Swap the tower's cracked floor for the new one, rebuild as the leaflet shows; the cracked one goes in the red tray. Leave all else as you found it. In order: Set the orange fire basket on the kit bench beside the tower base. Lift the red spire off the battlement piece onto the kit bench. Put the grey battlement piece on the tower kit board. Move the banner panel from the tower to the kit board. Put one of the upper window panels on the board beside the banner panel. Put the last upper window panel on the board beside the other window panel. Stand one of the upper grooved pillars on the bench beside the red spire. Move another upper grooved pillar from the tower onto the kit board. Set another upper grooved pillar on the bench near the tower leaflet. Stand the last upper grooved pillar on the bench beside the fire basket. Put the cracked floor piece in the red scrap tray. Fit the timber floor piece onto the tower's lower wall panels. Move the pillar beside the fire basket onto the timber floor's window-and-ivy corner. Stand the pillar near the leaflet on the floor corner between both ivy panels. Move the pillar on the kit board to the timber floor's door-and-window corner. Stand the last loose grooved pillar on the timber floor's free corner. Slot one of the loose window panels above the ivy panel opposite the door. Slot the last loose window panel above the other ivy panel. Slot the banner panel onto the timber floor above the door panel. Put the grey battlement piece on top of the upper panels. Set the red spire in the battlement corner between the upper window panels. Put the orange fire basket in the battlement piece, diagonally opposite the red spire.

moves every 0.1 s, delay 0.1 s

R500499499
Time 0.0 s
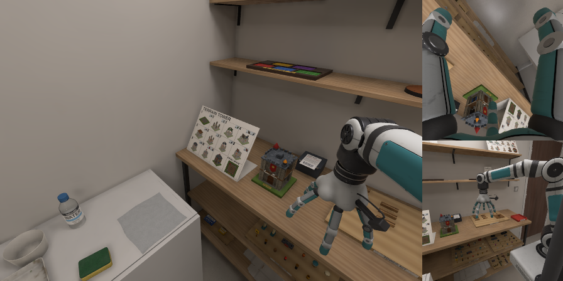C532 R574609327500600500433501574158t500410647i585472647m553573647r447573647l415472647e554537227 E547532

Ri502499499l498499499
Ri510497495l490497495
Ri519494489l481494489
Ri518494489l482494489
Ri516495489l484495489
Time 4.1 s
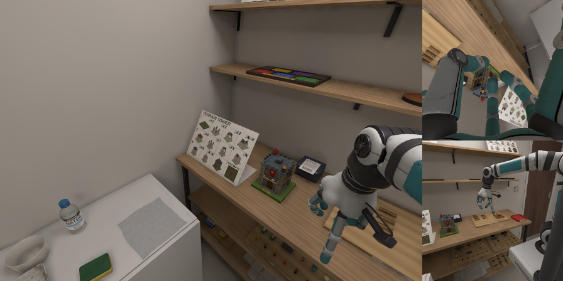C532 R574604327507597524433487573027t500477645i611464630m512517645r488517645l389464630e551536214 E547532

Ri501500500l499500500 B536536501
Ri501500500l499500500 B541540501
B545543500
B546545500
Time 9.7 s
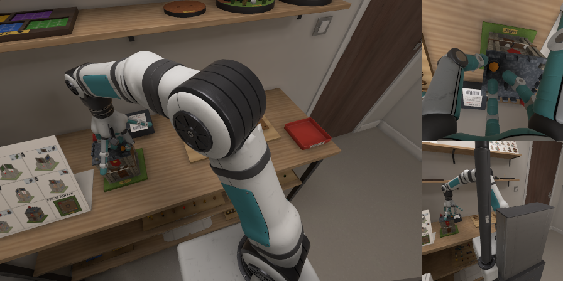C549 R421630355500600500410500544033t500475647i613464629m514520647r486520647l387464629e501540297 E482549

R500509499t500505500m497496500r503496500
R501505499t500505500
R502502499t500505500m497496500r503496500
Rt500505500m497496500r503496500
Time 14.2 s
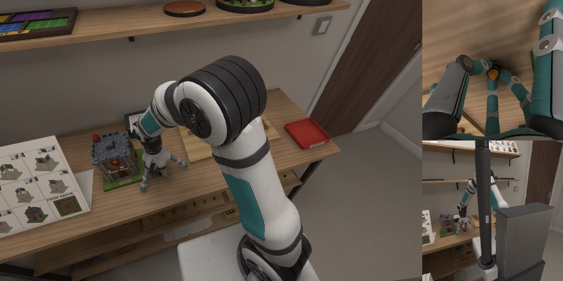C549 R447672355500600499443500582017t500484647i596469643m510514647r490513647l404469643e502541303 E482549

Rt500500499m501501500r499501500
Rt500499500i502499499r499501500l498499499
Rt500494500i504499498m503504500r497504500l496499498
R501497499t500492500i510497493m504505500r496506500l490497493
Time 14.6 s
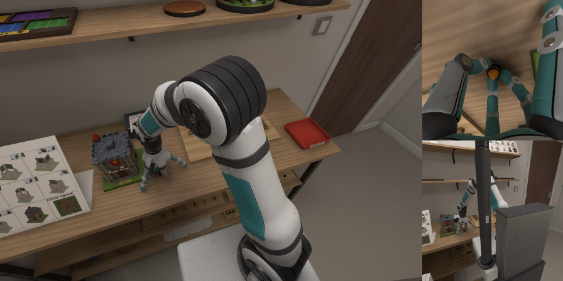C549 R447672356500600499443500582020t500483647i597468642m511515647r490514647l403468642e502541303 E482549

R501490499i508498494l492498494
R501482499t500497500i511497491l489497491
R501476500
R500471501501501500500t500499500r499502500
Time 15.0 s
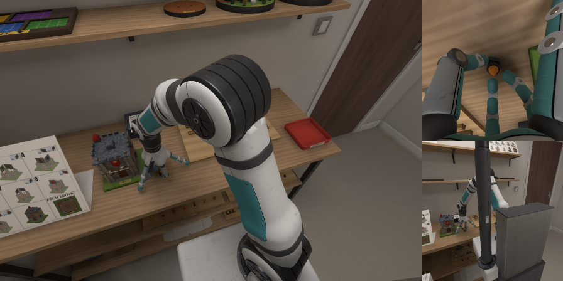C549 R447667355500600500443500582033t500475647i605466636m514520647r486519647l395466636e505539300 E482549

R495463506501502500500t500498500i504498496m501501500r499502500l496499496
R490456510501503501500i504499497l496499497
R484451515501505501500r499501500
R480448517501506501500l497499497
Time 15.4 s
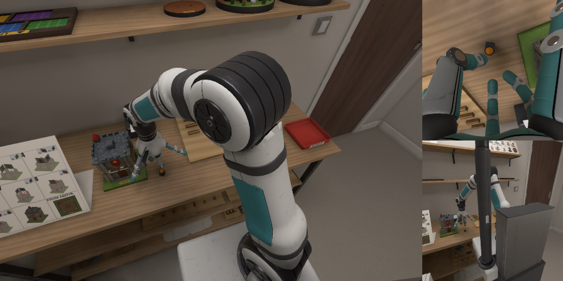C549 R444651359499600501447499584036t500474647i608465634m515521647r485521647l393466634e508537297 E482549

R474453517501506501500i504499496l496498497
R469460517502506501500i503499497l496498496
R463469517502506501500l496499496
R458476517502506501500l497499497
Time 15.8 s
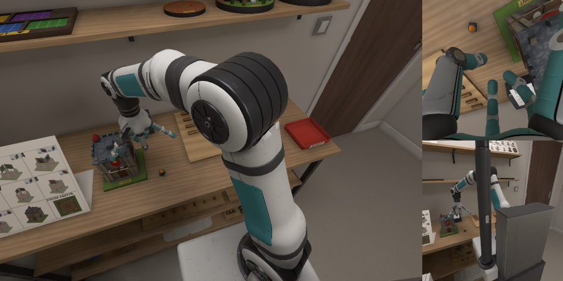C549 R431632367498600504455496589037t500473647i612464630m515521647r485521647l390464631e503539300 E482549

R451485516502506501500
R447492513502505501500
R450498508502504501500
R456502503502504501500
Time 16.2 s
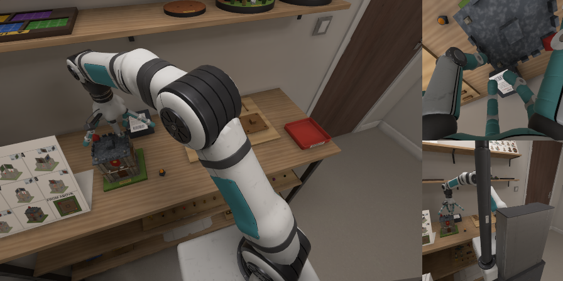C549 R408627374498600506463493593037t500473647i613464629m515521647r485521647l388464629e489550307 E482549

R462505496501503502500
R467506492
R475506490501501501500
R483505491
